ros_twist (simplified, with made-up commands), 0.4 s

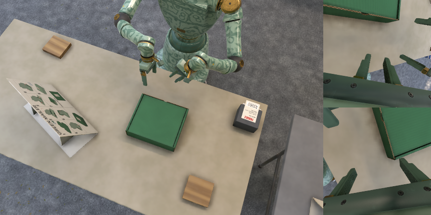R 605 16 882, 25 19 -95, 97 1 25, 100. L 551 135 887, 22 -51 -83, -11 -86 49, 30. Base. Camera 1245 391 2140, -37 -17 -91, -45 89 1

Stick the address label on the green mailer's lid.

right_twist: {linear: {x: -0.001, y: -0.011, z: 0.001}, angular: {x: 0.00, y: 0.00, z: 0.00}}
right_gripper: {position: 0.100}
left_twist: {linear: {x: -0.026, y: 0.084, z: -0.012}, angular: {x: 0.27, y: -0.21, z: -0.16}}
left_gripper: {position: 0.030}
cmd_vel: {linear: {x: 0.001, y: 0.001}, angular: {z: 0.001}}
